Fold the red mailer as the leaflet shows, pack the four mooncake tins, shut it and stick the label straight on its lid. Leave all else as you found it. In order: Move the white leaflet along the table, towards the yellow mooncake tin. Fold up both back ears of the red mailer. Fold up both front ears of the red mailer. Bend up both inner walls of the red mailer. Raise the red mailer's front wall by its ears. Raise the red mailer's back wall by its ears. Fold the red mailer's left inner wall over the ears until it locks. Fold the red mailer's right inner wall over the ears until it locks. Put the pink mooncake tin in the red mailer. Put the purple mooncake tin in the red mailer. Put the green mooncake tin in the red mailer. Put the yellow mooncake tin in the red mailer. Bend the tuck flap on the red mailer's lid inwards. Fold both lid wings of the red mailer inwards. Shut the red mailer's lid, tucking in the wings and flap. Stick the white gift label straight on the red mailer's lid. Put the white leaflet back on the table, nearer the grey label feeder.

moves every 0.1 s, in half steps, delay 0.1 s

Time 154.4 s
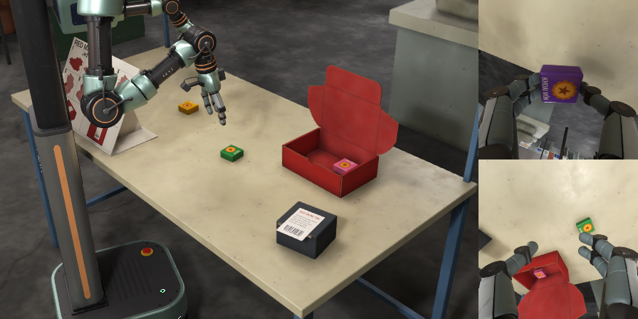C532 R483706647516599506464500593060t500461645i512538646m488538646e410678607 L460727819544588518421529554050t500537645i512470647m488469646e360668781

L502498499
hold
B500499499
B501494495
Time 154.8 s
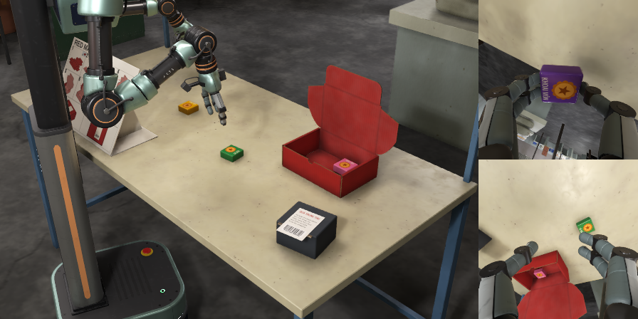C532 R483706647516599506464500593060t500461645i512538646m488538646e410678607 L460726818546587518420532551050t500537645i512470647m488469646e358668781

B503485489
B506474481
L505496491 B508465474
B509457468
